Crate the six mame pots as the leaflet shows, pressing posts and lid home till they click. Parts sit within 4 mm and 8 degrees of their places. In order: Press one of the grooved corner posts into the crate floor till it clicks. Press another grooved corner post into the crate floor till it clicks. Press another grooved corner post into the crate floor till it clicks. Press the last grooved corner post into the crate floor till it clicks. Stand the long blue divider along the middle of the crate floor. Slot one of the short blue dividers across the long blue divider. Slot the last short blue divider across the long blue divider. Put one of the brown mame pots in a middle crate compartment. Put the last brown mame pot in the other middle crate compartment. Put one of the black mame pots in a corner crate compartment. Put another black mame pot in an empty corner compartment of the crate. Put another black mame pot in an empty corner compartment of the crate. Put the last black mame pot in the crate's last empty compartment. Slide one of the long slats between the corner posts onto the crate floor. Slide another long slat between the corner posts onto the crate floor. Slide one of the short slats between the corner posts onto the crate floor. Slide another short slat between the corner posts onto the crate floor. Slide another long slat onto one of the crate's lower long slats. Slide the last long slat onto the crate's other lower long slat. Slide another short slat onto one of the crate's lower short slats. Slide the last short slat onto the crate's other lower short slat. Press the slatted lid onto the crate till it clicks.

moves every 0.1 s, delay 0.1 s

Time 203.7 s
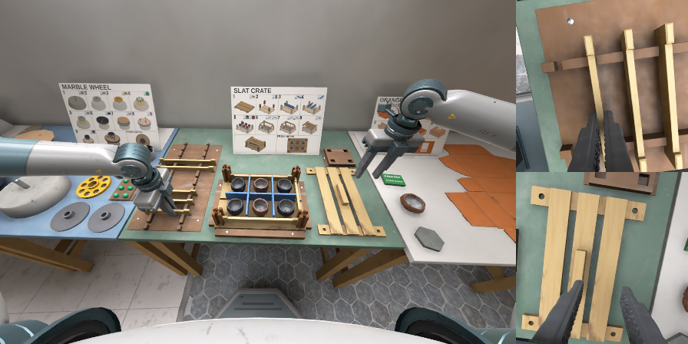C549 R592610342500600500600500497050e654548284 L423640322500600500502500600007e350542289 E500549

L501475499
L502458499501501500500e497479493
L503446499500503500500e500473494
L507437500500507500500e502469496
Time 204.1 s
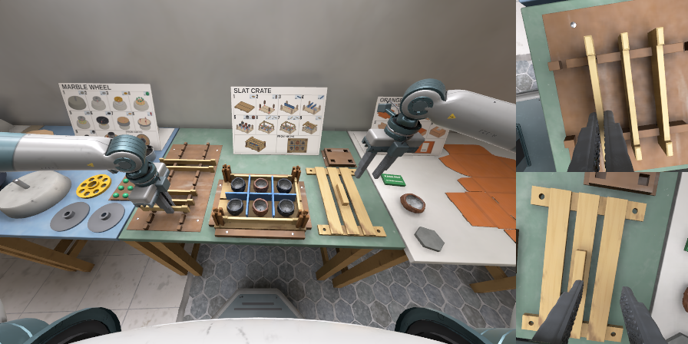C549 R592610342500600500600500497050e654548284 L423631322501600500503500600007e349539288 E500549

L511435501499511500500e505469500
L517439502499516500500e509469506
L520447503499520500500e515470512
L523457503500523500500
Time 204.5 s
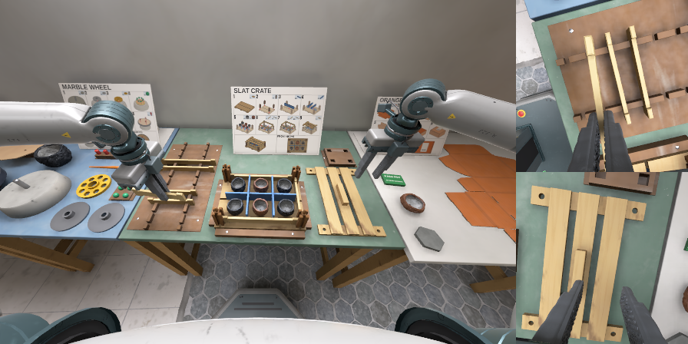C549 R592610342500600500600500497050e654548284 L427611323501600500516500599007e350529287 E500549

L524467503500524500500
L524476503500524500500
L524482503500524500500
L524487504500524500500
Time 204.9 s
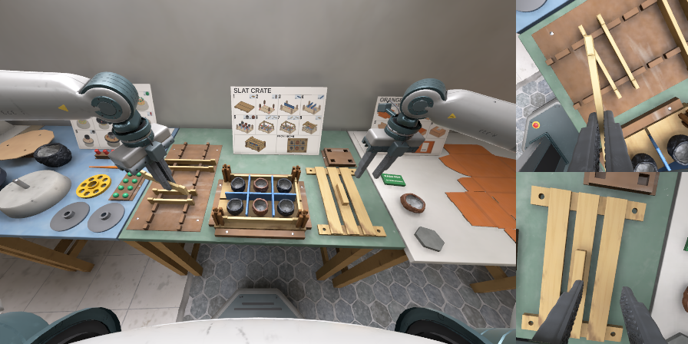C549 R592610342500600500600500497050e654548284 L435600324500600499542500591007e356521292 E500549

L524490504500524500500
L524493504500524499500e520492520
L524496503500524499500
L524498503500524499500
